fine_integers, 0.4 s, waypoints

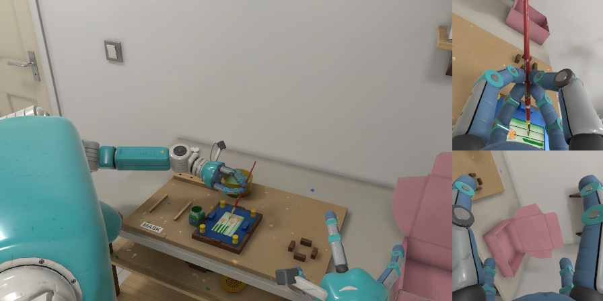R 438 -284 361, 59 78 -22, 78 -48 40, 126, tips 0 -73 123, 72 0 123, 0 72 123, -72 0 123. L 541 246 140, 61 -78 -17, -9 -28 96, 8, tips 0 10 122, 11 0 123, 0 -11 122, -11 0 123. Base. Camera 104 -590 771, 37 80 -48, 91 -41 1
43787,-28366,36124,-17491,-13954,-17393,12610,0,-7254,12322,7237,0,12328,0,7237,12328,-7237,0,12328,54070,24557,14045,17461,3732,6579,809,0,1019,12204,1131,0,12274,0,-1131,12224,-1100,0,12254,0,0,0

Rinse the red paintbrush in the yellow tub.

43794,-28369,36124,-17487,-13957,-17401,12610,0,-7253,12323,7235,0,12329,0,7235,12329,-7235,0,12329,49942,25932,18303,18202,1596,7193,0,0,701,12045,431,100,11931,0,-618,11984,-335,100,11868,-5,1,0
